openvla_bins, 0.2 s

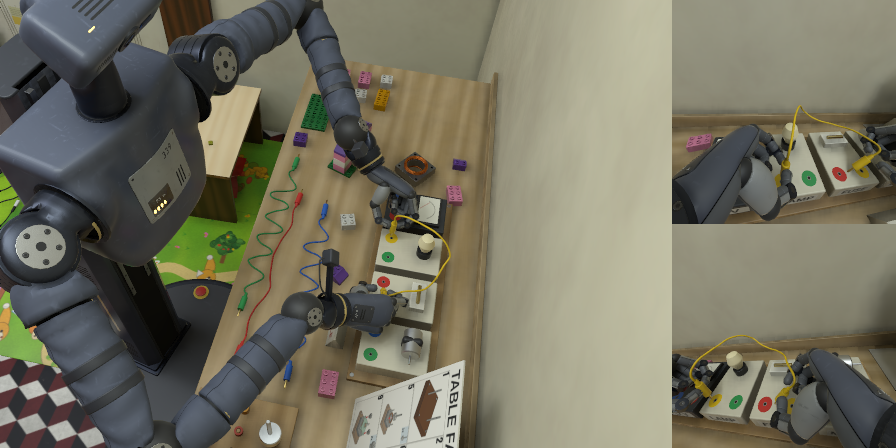R 92 130 1166, 24 -19 95, 94 28 -18, 9, tips 18 30 106, 18 64 108, 7 44 74, -10 41 64, -22 40 58. L 123 12 1254, -6 98 20, -100 -7 2, 2, tips 19 -34 107, 18 -56 109, 6 -45 63, -10 -43 56, -22 -42 51. Base. Camera 1104, 4 -58 -81

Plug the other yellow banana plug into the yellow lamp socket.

128 130 129 128 128 128 25 128 128 128 128 128 128 128 128 129 128 128 128 128 127 129 128 128 128 128 128 128 1 128 128 129 128 128 128 128 128 128 128 128 128 128 128 128 128 128 128
